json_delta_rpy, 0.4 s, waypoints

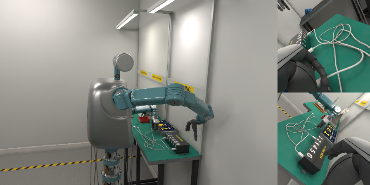R 489 -231 211, 0 12 -99, 1 99 12, 96, tips 15 -12 123, 21 106 124, 4 106 125. L 409 274 33, -10 -13 -99, -10 99 -12, 0, tips 18 -39 106, 19 -53 108, 7 -45 62. Base. Camera -129 -1305 706, 23 95 -19, 97 -23 2

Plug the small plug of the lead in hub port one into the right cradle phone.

{"right": {"position": {"x": 0.0, "y": -0.1, "z": 0.2}}, "left": {"position": {"x": 7.1, "y": -1.1, "z": 2.3}, "rotation": {"roll": 0.0, "pitch": -0.1, "yaw": 0.1}, "thumb": {"thumb_x": 1.3, "thumb_y": -8.5, "thumb_z": -4.8}, "index": {"index_x": 1.7, "index_y": 9.2, "index_z": -6.1}, "middle": {"middle_x": 0.0, "middle_y": 0.0, "middle_z": -0.1}}, "base": {"forward": 0.1, "left": 0.0, "turn_left": 0.0}}
